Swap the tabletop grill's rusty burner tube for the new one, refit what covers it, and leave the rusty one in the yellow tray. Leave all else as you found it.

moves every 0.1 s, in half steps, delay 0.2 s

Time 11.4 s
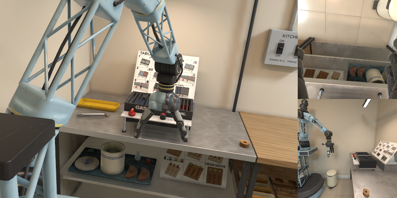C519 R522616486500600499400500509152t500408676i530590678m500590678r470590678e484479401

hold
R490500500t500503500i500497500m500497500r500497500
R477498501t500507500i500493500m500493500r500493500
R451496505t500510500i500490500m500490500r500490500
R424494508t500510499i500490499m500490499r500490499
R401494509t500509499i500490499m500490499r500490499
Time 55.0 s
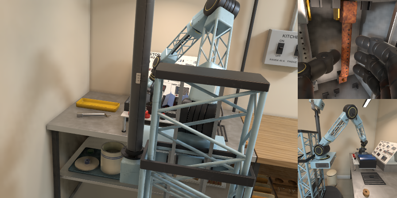C519 R496642619461592505409461514024t500475675i530522678m500523678r470523678e575498552

hold
hold
hold
hold
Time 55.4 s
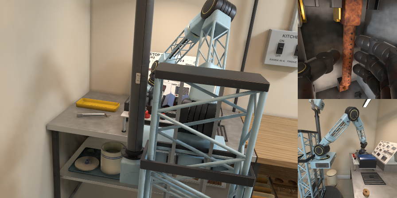C519 R495645619462592506409461514024t500475675i530522678m500523678r470523678e574499554

Rt500503500i500496500m500496500r500497500
Rt500504500i500494500m500495500r500495500
Rm500495500r500495500
Rt500504501i500499500m500495500r500495500
Rt500499501m500499500r500495500
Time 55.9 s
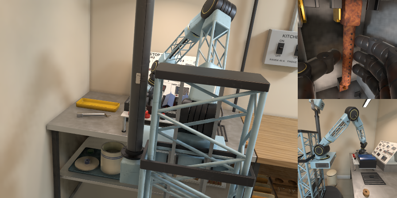C519 R495645619462592506409461514018t500478675i530519679m500519678r470520678e574499553

Rt500503499i500497499m500498499r500498499
Rt500507497i500494498m500496498r500497498
Rt500511496i500493498m500494498r500495498
Rt500510496r500495498
Ri500493498m500494498r500494498
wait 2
R501486498
R501466498
R501432498
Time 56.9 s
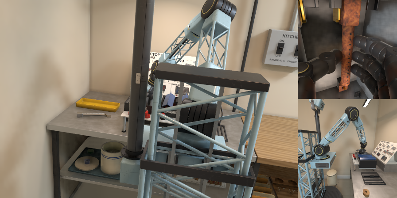C519 R494644619462592506409461514015t500479675i530517678m500518678r470518678e574498553

R502404501
R502396501
R499404502500502500500
R484428509500510500500
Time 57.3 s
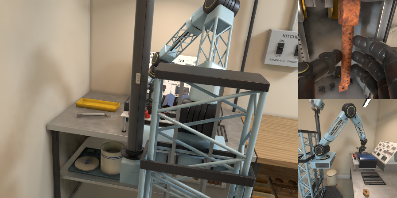C519 R495628619462592506409461514015t500479676i530517678m500517678r470517678e574491543

R469448520498520499500
R448468532498530496500e456492501
R434480542496540495500e450502516
R427488546498546496500e444510525
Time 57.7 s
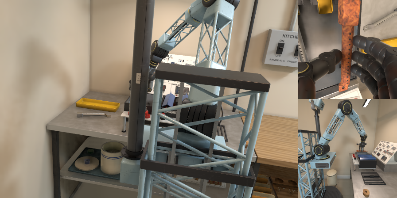C519 R489617623464593510411463525015t500479676i530517678m500517678r470517678e568486538

R427494546498548496500e437514527
R427496546499548494500e437518532
R425496548497548493500e435522535
R423498549496548495500e434530539
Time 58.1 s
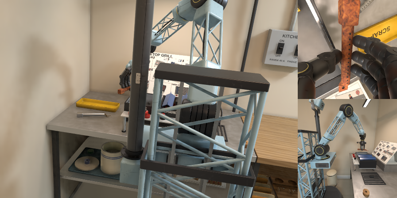C519 R473615633474594519424467557015t500479676i530517678m500517678r470517678e557489544

R423500551496548495500e433536544
R423500551498550496500e435544548
R422500553497552498500e422546543
R419502554495552497500e406550537
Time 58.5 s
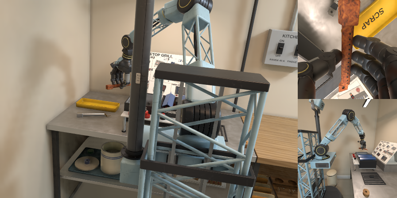C519 R458615644484596523447472580015t500479676i530517678m500517678r470517678e544496553

R415500556495554497500e394556534
R413502559495556497500
R413504559494556498500
R417510557496552499500
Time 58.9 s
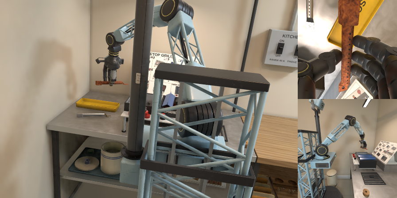C519 R444615654494597523475476594015t500479676i530517678m500517678r470517678e524508560

R425516553496548499500
R440530544497540501500
R456544533498530499500
R475568519500518500500
